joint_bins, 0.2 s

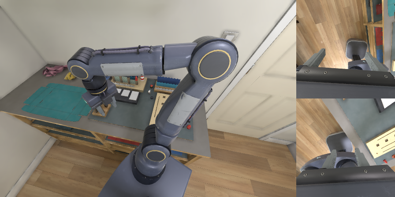R joints -25 -7 -2 112 -19 83 36, 302 -194 341, 0 0 -100, -16 -99 0, 50. L joints -10 24 -4 41 -20 115 -2, 482 293 497, 0 0 -100, 0 -100 0, 110. Torso joints 560. Base. Head -57 51. Camera 13 -63 747, 34 -52 -78, -84 -54 0

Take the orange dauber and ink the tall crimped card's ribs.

137 105 117 152 122 121 118 116 128 128 128 128 128 128 128 255 128 128 128 128 128 128
